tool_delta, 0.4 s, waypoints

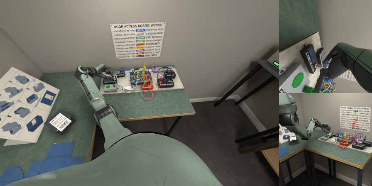R -239 635 658, 72 68 14, -19 0 98, 12, tips 20 34 149, 21 78 150, 8 52 89, -13 48 80. Base. Head 14 53. Camera 1568, 0 80 60, 100 0 0

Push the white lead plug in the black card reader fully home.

R506501520500501500501t500500500i501499500m500500500r500500500 B500500500 E499500
